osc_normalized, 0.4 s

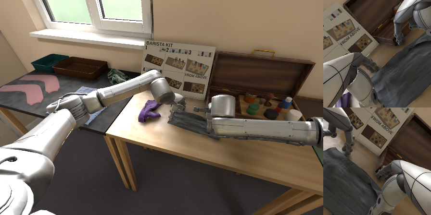R 674 -51 18, 4 0 -100, 100 -2 4, 97, tips 9 -7 134, 26 107 136, 7 107 136, -11 43 71. L 687 110 18, 4 -2 -100, -95 31 -4, 98, tips 9 8 133, 26 -107 136, 7 -107 136, -11 -43 71. Base. Head 17 41. Camera 136 25 548, 71 22 -66, 29 -96 0

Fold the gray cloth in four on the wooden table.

[-0.002, 0.000, 0.051, 0.000, 0.000, 0.000, -0.70, 0.001, 0.045, 0.007, -0.003, -0.029, 0.003, 0.001, -0.029, 0.000, 0.000, 0.000, -0.009, 0.000, 0.000, 0.000, 0.000, 0.000, 0.000, -0.83, 0.000, -0.008, 0.001, 0.000, 0.000, 0.000, 0.000, 0.000, 0.000, 0.000, 0.000, 0.000, 0.000, 0.000, 0.000, 0.000, 0.000]
